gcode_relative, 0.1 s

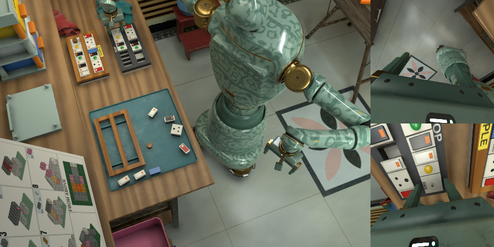R 263 -711 823, -1 -1 -100, 91 -42 -1, 57. L 329 378 987, 0 0 -100, 0 -100 0, 110. Base. Camera 929 444 2214, -34 -32 -89, -70 72 1

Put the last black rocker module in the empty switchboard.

T1 G91 G1 X4.8 Y17.9 Z8.7 A0.0 B0.0 C-0.2 S56.7
